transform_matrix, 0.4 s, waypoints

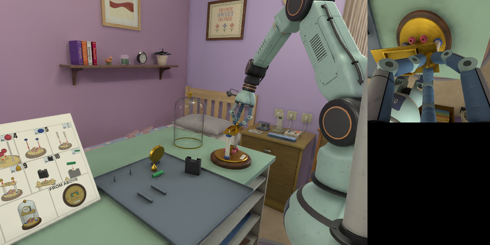R 440 -226 1021, 12 21 -97, -45 -86 -24, 13, tips 0 -13 145, 14 5 145, -13 7 144. Base. Camera -68 681 1298, 66 -70 -27, -72 -69 3
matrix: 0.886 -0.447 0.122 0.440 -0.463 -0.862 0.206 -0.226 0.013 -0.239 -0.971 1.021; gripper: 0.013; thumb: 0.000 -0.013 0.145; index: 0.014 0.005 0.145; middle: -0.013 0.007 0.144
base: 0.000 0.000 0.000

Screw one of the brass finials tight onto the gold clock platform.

matrix: 0.787 -0.596 0.157 0.438 -0.617 -0.764 0.189 -0.226 0.008 -0.246 -0.969 1.018; gripper: 0.009; thumb: 0.002 0.008 0.132; index: -0.017 0.001 0.126; middle: 0.006 -0.011 0.129
